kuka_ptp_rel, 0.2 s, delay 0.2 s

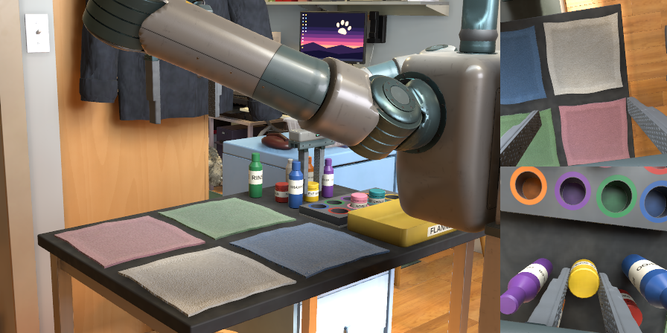R joints 96 34 -107 89 -85 76 -124, 666 -207 797, 0 0 -100, 3 100 0, 41. L joints 136 59 -111 116 118 -97 54, 473 340 1074, 0 0 -100, 0 100 0, 128. Torso joints 592. Base. Camera -639 1108 1274, 75 -63 -22, -64 -77 1

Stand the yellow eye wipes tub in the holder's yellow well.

R: PTP_REL {A1 2.02, A2 0.46, A3 0.99, A4 0.71, A5 1.47, A6 2.14, A7 0.05}
R: GRIP(36.4)
